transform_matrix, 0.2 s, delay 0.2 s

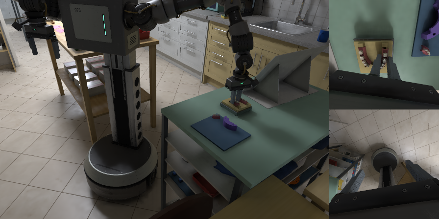R 381 -71 279, 0 0 -100, 0 -100 0, 110. L 96 736 58, 0 0 -100, 63 -78 0, 17. Camera 1131 733 633, -79 -27 -54, -34 94 2
right matrix: 1.000 0.000 0.000 0.381 0.000 -1.000 0.000 -0.071 0.000 0.000 -1.000 0.279; gripper: 0.110
left matrix: 0.777 0.630 -0.002 0.096 0.630 -0.777 -0.001 0.736 -0.002 0.000 -1.000 0.058; gripper: 0.017

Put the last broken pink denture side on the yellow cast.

right matrix: 1.000 -0.001 0.000 0.381 -0.001 -1.000 0.000 -0.071 0.000 0.000 -1.000 0.279
left matrix: 0.771 0.637 -0.001 0.097 0.637 -0.771 0.000 0.737 -0.001 0.000 -1.000 0.050; gripper: 0.011
